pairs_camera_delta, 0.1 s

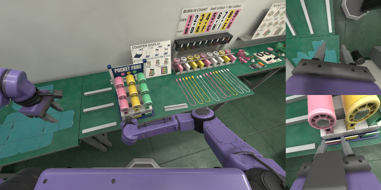R -95 157 722, -17 -15 97, 97 -21 14, 49. L -380 87 476, 0 58 81, 0 81 -58, 46. Base. Head 0 54. Camera 761, 0 -58 -81

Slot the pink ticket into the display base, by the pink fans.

R: position x=-13 y=-1 z=+21 rotation rx=-0.5 ry=-0.7 rz=-0.1 grip=-10 | L: position x=+1 y=+0 z=+0 | base forward=+0 left=+0 turn_left=+0.0
